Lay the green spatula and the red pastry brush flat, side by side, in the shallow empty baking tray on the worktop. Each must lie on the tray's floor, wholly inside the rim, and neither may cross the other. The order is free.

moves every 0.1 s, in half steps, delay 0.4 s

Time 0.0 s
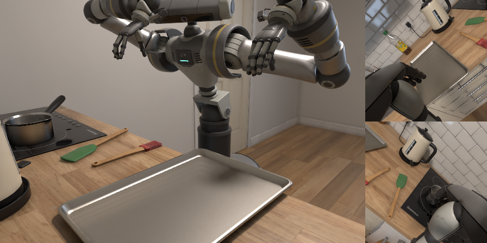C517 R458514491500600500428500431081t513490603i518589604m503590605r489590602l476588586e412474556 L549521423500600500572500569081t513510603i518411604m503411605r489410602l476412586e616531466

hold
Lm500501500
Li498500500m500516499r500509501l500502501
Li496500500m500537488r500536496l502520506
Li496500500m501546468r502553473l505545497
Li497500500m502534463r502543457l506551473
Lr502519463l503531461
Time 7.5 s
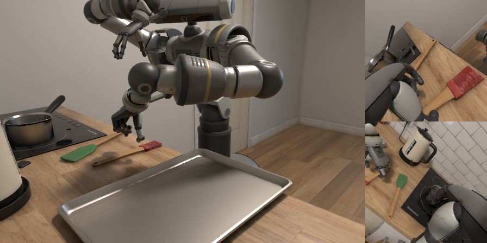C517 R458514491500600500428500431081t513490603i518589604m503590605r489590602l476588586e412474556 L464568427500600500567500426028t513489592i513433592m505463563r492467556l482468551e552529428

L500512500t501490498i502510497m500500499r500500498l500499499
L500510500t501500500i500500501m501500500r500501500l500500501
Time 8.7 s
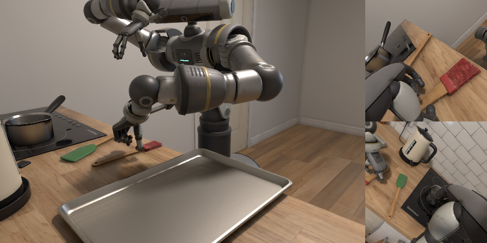C517 R458515491500600500428500431081t513490603i518589604m503590605r489590602l476588586e412474556 L464575428500600500567500426022t513485590i513436591m505463563r492466556l482467550e552531429

L500510500
L500510500
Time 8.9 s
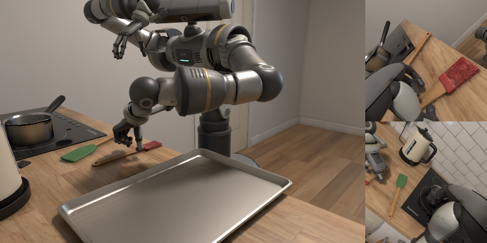C517 R458514491500600500428500431081t513490603i518589604m503590605r489590602l476588586e412474556 L464576428500600500567500426022t513485590i513436591m505463563r492466556l482467550e552532429

L500510500
L500512500
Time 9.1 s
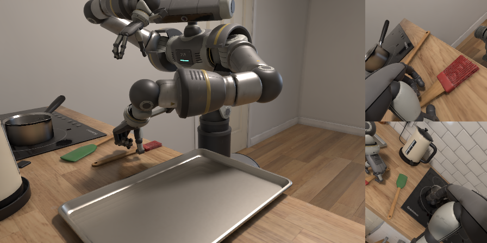C517 R458514491500600500428500431081t513490603i518589604m503590605r489590602l476588586e412474556 L464577428500600500567500426022t513485590i513436591m505463563r492466556l482467550e552532429

L501514498
L500500500
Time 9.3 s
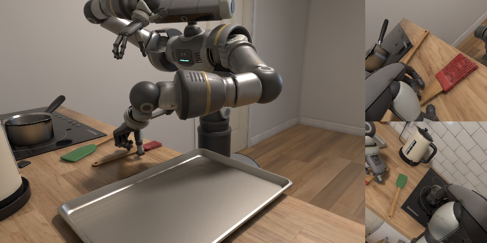C517 R458514491500600500428500431081t513490603i518589604m503590605r489590602l476588586e412474556 L464578428500600500567500426022t513485590i513436591m505463563r492466556l482467550e552533429

Lt500501501i500500502
L500500500
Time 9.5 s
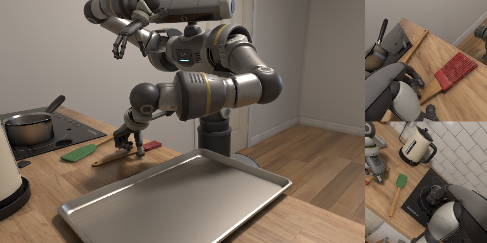C517 R458514491500600500428500431081t513490603i518589604m503590605r489590602l476588586e412474556 L464579428500600500567500426022t513485590i514436591m505463563r492466556l482467550e552533429

hold
L501502498
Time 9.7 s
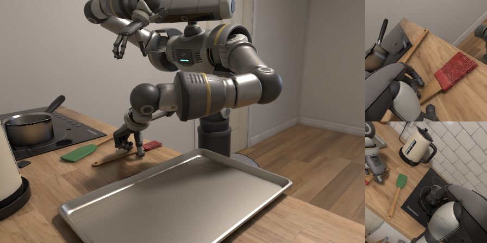C517 R458514491500600500428500431081t513490603i518589604m503590605r489590602l476588586e412474556 L464579428499600500567501426022t513484590i514436590m505463563r492466556l482467550e552533429

hold
Lt500498500i500502501
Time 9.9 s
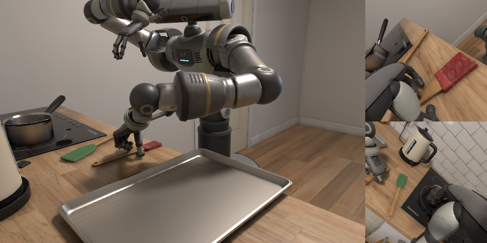C517 R458515491500600500428500431081t513490603i518589604m503590605r489590602l476588586e412474556 L464579428500600500567500426022t513485590i514437591m505463563r492466556l482467550e552533429

L501504498t501495500i501505500
L501506498
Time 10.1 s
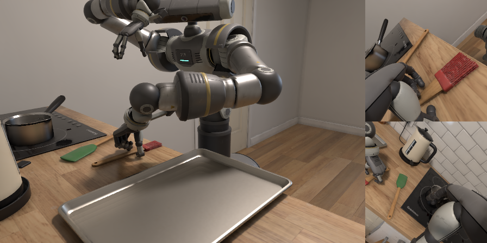C517 R458514491500600500428500431081t513490603i518589604m503590605r489590602l476588586e412474556 L464578428500600500567500426023t513485591i514436592m505463563r492466556l482467550e552533429

Lt501496500i501505500
Li500505501
Lt500498500
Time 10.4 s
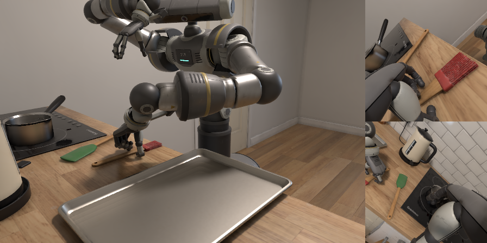C517 R458514491500600500428500431081t513490603i518589604m503590605r489590602l476588586e412474556 L464578428500600500567500426022t513484591i514437592m505463563r492466556l482467550e552533429

Lt500498500i500505501
Lt500497500i500505500
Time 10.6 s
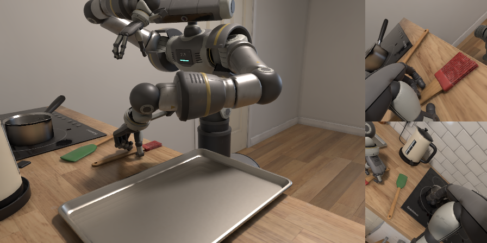C517 R458514491500600500428500431081t513490603i518589604m503590605r489590602l476588586e412474556 L464579428500600500567500426017t514481591i514440591m505463563r492466556l482467550e552533429

Lt500497500i500505500
Lt500501500i500501500
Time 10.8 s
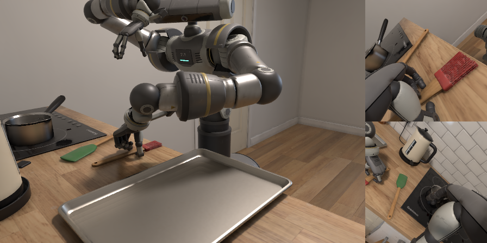C517 R458514491500600500428500431081t513490603i518589604m503590605r489590602l476588586e412474556 L464579428500600500567500426014t514480591i515443591m505463563r492466556l482467550e552533429

Lt501491496i502508496m500500498r500500498l501500498
Lt502482492i503516491m500500497
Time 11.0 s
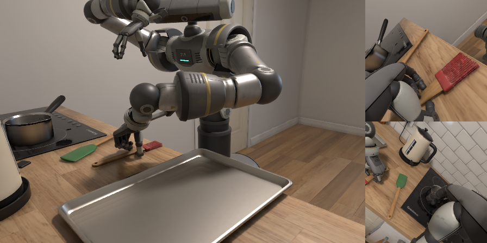C517 R458514491500600500428500431081t513490603i518589604m503590605r489590602l476588586e412474556 L464579428500600500567500426011t514479591i515445591m505463563r492466556l482467550e552533429

L501500498t503477488i504520487r500500497
L500490500m500500497l501500498
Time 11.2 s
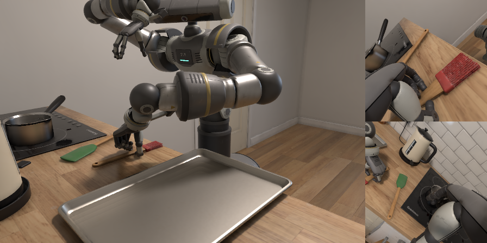C517 R458514491500600500428500431081t513490603i518589604m503590605r489590602l476588586e412474556 L464579428500600500567500426010t514478591i515447591m505464563r492466556l482467550e552533429

L500476500t503478488i503521487r500500498
L500456500m500500497r500500498l501500498
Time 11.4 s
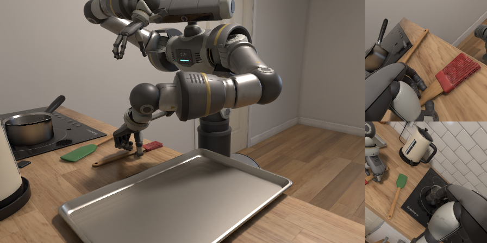C517 R458515491500600500428500431081t513490603i518589604m503590605r489590602l476588586e412474556 L464579427500600500567500426008t514477590i515448590m505463561r492466555l482467549e552533429

L500446500r500500498l500500498
L500464500
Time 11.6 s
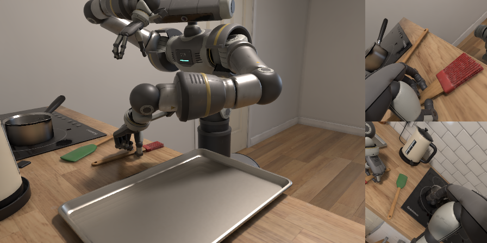C517 R458514491500600500428500431081t513490603i518589604m503590605r489590602l476588586e412474556 L464579427500600500567500426007t514475589i516448590m505463560r492466553l482467548e552533429

L500488500m500500497r500500498l500500498
hold
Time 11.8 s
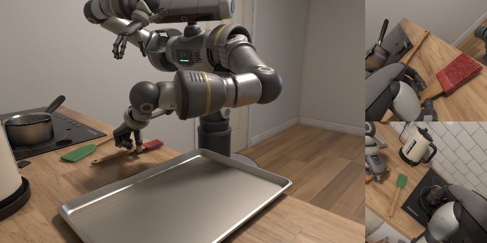C517 R458514491500600500428500431081t513490603i518589604m503590605r489590602l476588586e412474556 L464576427500600500567500426006t514475590i515448591m505463558r492467552l483467547e552532429

hold
L505492494t504479488i505522485m500499498r500499498l500499499
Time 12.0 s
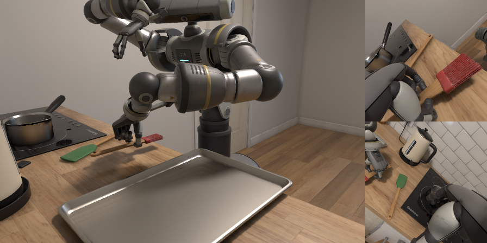C517 R458514491500600500428500431081t513490603i518589604m503590605r489590602l476588586e412474556 L464570427500600500567500426006t514474590i515448591m505463557r492467551l483467546e552530429

L513484485
L525476471500498500500
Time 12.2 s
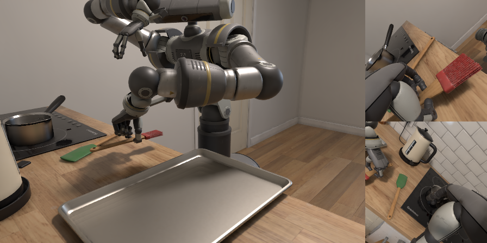C517 R458514491500600500428500431081t513490603i518589604m503590605r489590602l476588586e412474556 L464569427500600500567500426006t514474590i515448591m505463555r492467550l482467545e552530429

L534474460500496500500
L545476447500492500500e531480500
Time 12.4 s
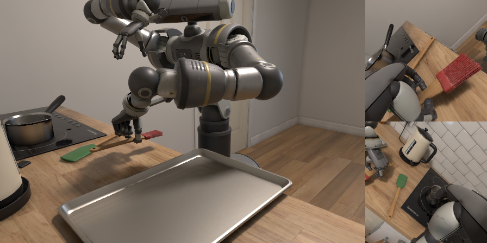C517 R458514491500600500428500431081t513490603i518589604m503590605r489590602l476588586e412474556 L464569427500600500567500426006t514474590i515448591m505463554r492467549l482467544e552530429

L556482434500490500500
L563488425500488500500
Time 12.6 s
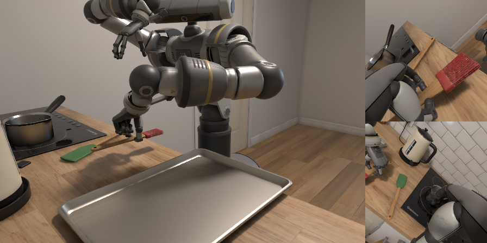C517 R458514491500600500428500431081t513490603i518589604m503590605r489590602l476588586e412474556 L466567425500600500567500426007t515475590i515448591m505462553r492466548l482466544e554529429

L567496421500488500500
L567500418500488500500
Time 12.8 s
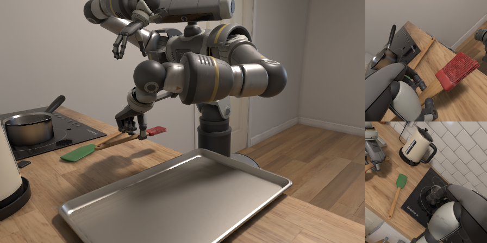C517 R458514491500600500428500431081t513490603i518589604m503590605r489590602l476588586e412474556 L470564420500600500568500427007t515475590i515448591m505462552r492466548l482466544e557527429

L567500418500486500500
L567500421500486500500e513488500
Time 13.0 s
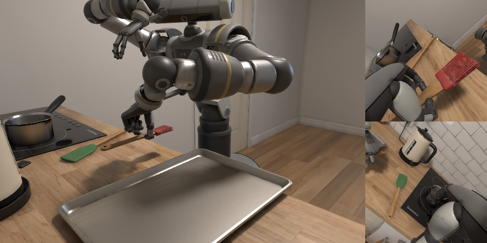C517 R458514491500600500428500431081t513490603i518589604m503590605r489590602l476588586e412474556 L476562413500600500571500430007t515475590i515448591m505462552r492466548l482466544e561526429

L567502421498488499500
L567506421498488499500
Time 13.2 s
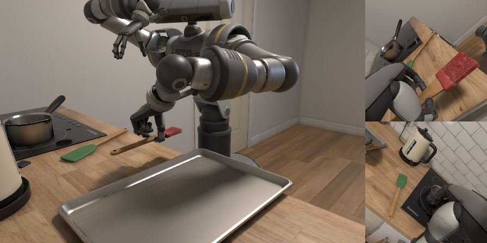C517 R458514491500600500428500431081t513490603i518589604m503590605r489590602l476588586e412474556 L484562404500600500574500433007t515475590i515448591m505462552r492466548l482466544e564525429

L562514424500490500500
L551534436500492500500
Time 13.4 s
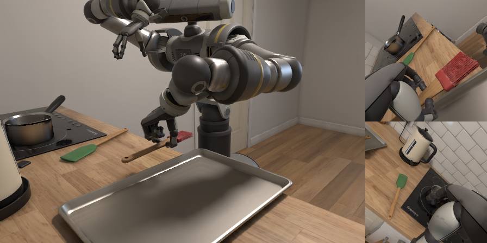C517 R458514491500600500428500431081t513490603i518589604m503590605r489590602l476588586e412474556 L491562396499600500578501437007t515475590i515448591m505462552r492466548l482466544e565524430

L539552454498494499500
L523556473500496497500
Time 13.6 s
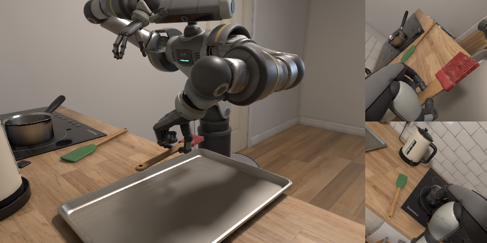C517 R458514491500600500428500431081t513490603i518589604m503590605r489590602l476588586e412474556 L498563387500600500581500441007t515475590i515448591m505462552r492466548l482466544e565524430

L512550486
L504536495
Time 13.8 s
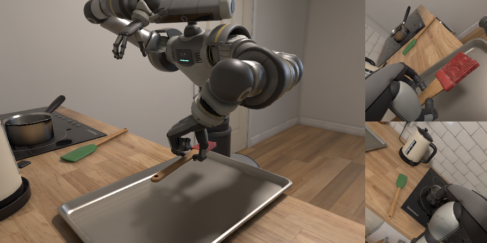C517 R458514491500600500428500431081t513490603i518589604m503590605r489590602l476588586e412474556 L505564379499600500583501444007t515475590i515448591m505462552r492466548l482466544e562525429

L501522498
L500510500
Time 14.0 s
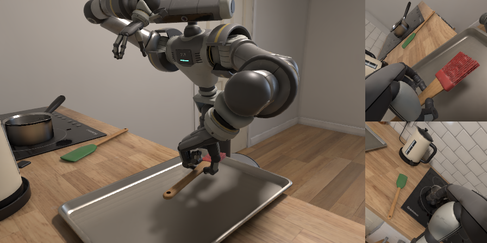C517 R458514491500600500428500431081t513490603i518589604m503590605r489590602l476588586e412474556 L509571375500600500584500446007t515475590i515448591m505462552r492466548l482466544e559527429

hold
hold
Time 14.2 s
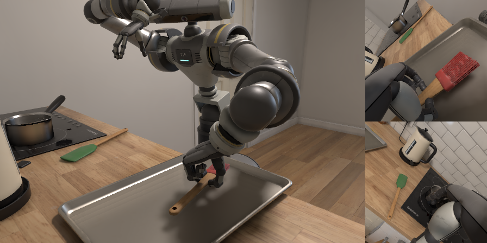C517 R458514491500600500428500431081t513490603i518589604m503590605r489590602l476588586e412474556 L510576374500600501584500446007t515475590i515448591m505462552r492466548l482466544e558528429

R500500500 L500500500t501483492i504517490r500499500
Lt500494498i501507498
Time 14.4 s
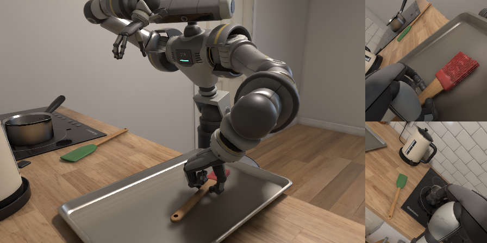C517 R458514491500600500428500431081t513490603i518589604m503590605r489590602l476588586e412474556 L510578374500600500584500446007t515475590i515448591m505462552r492466548l482466544e558529429

Lt500501500i500501500r500501500
Li500499500r500501500
Lt500500499
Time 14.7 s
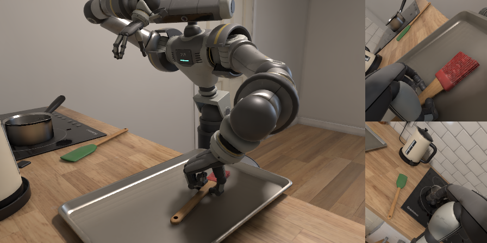C517 R458514491500600500428500431081t513490603i518589604m503590605r489590602l476588586e412474556 L510578374500600500584500446007t515475590i515448591m505462552r492466548l482466544e558529429

Lt500501499
Lt500503500i500498500
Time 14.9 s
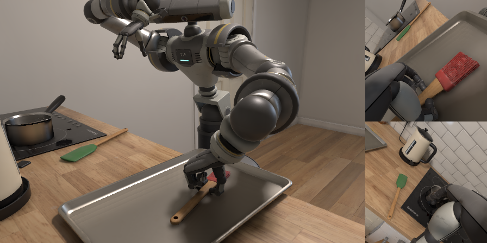C517 R458514491500600500428500431081t513490603i518589604m503590605r489590602l476588586e412474556 L510578374500600500584500446008t515476591i515448592m505462552r492465548l482466544e558529429

Lt499506500i499493500m500501503r500500502l500500501
Lt499506500i499492500m500500505r500500503l500502502
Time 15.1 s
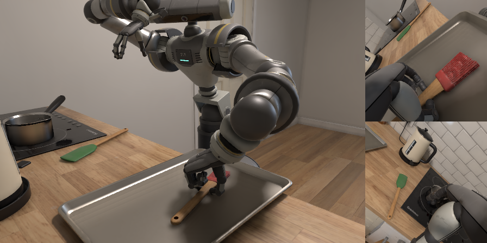C517 R458514491500600500428500431081t513490603i518589604m503590605r489590602l476588586e412474556 L510578374500600500584500446010t515477591i515446592m505462552r492466548l482466544e558529429

Lt499503500i499493500m500500505r500501503l500501504
L500498500i499495500m500500505r499499504
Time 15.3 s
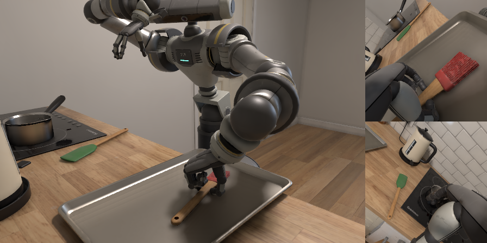C517 R458514491500600500428500431081t513490603i518589604m503590605r489590602l476588586e412474556 L510578374500600500584500446011t515478591i515446591m505462552r492466548l482466544e558529429

L500488500499500502500i499495500m500500504r500500504
L499472502i500498500m500501504l500500501
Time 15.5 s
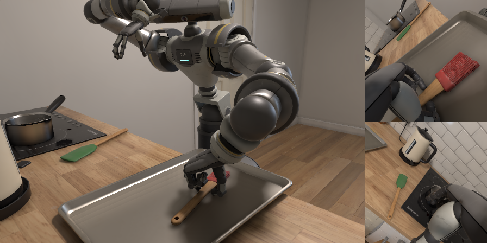C517 R458514491500600500428500431081t513490603i518589604m503590605r489590602l476588586e412474556 L510578374500600500584500446018t514482591i514441591m505463555r492466550l482467545e558529429

L492452506i500502500r500500502l500500501
L481440516500498500500l500500502e518472500
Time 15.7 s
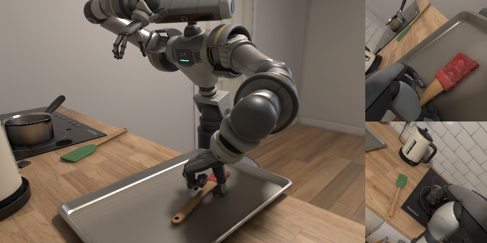C517 R458514491500600500428500431081t513490603i518589604m503590605r489590602l476588586e412474556 L510578374500600500584500446020t514483591i514438591m505463558r492467552l482468547e558529429

L459446536
L437460556500496500500
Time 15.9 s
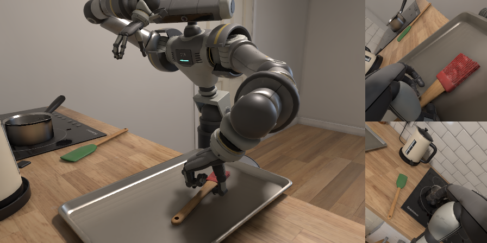C517 R458514491500600500428500431081t513490603i518589604m503590605r489590602l476588586e412474556 L509575374500600500584500446021t514483591i513435591m505463561r492466554l482467548e559528429

L423482569
L418496572502496501500
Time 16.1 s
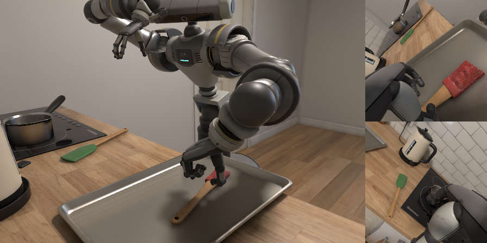C517 R458514491500600500428500431081t513490603i518589604m503590605r489590602l476588586e412474556 L508569375500600500584500446020t514483591i514437591m505464562r492466555l482468549e561525429

L420500573502496501500
L420500573500496500500e491500498
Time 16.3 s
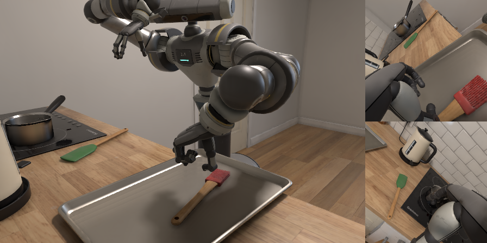C517 R458514491500600500428500431081t513490603i518589604m503590605r489590602l476588586e412474556 L501564381500600499585500447020t514483591i514438591m505464562r492466555l482468550e564524429

L418500572500496500500
L418500572502496501500
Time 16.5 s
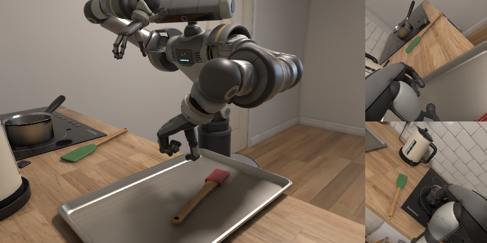C517 R458515491500600500428500431081t513490603i518589604m503590605r489590602l476588586e412474556 L492563389500600500586500448020t514483591i514438591m505464562r492466555l482467550e564525430

L418502572502496501500
L418500572500494500500
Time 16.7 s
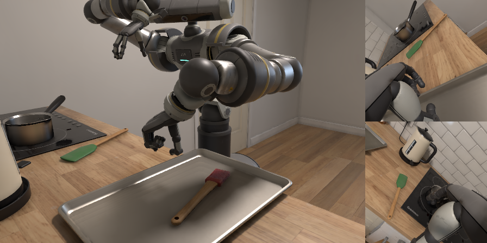C517 R458514491500600500428500431081t513490603i518589604m503590605r489590602l476588586e412474556 L484563397500600499586500450020t514483591i514438591m505464562r492466555l482467550e564525429

L420502573e456500497
L420500573500496500500e450498497
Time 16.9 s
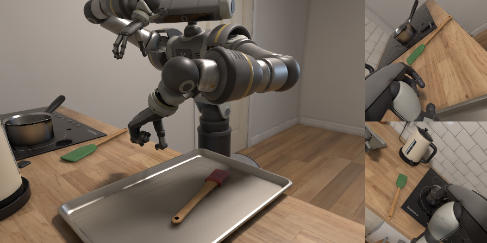C517 R458514491500600500428500431081t513490603i518589604m503590605r489590602l476588586e412474556 L475563404500600500587500451020t514483591i514438591m505464562r492466555l482467550e561526429

L418500572500496500500e444502498
L418502572500496500500e439504501
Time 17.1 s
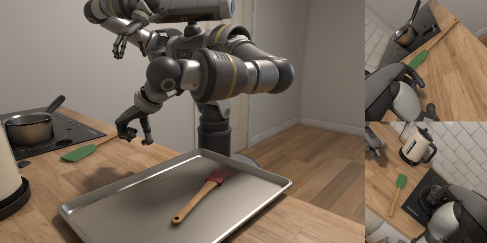C517 R458514491500600500428500431081t513490603i518589604m503590605r489590602l476588586e412474556 L466563412500600500588500453020t514483591i514438591m505464562r492466555l482467550e556527429

L418504572499496502500e436504504
L422508570e435504508
